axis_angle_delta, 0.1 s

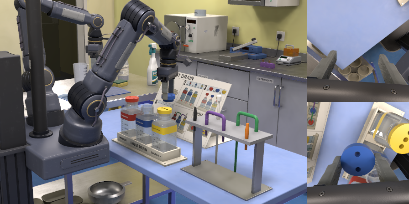R 460 -174 1090, 0 -1 -100, -89 -46 0, 56. L 381 255 1142, 0 0 -100, -72 -69 1, 74. Base. Camera -694 -1498 1534, 61 75 -26, 78 -63 1

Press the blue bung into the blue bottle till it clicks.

right position: -4.2 3.0 1.5; rotation: 0.02 0.03 -1.00 14.9; gripper: 4.7
left position: 0.0 0.0 0.0
